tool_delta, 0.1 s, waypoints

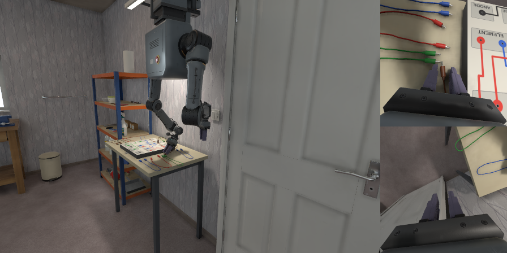R 95 344 1271, 0 100 0, -41 0 91, 25. L -193 533 1510, -49 78 -38, -61 0 79, 29. Base. Camera 1355, 0 20 98, 100 -2 0

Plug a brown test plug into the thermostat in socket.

R500500500 L497501502500499500500 B500500500
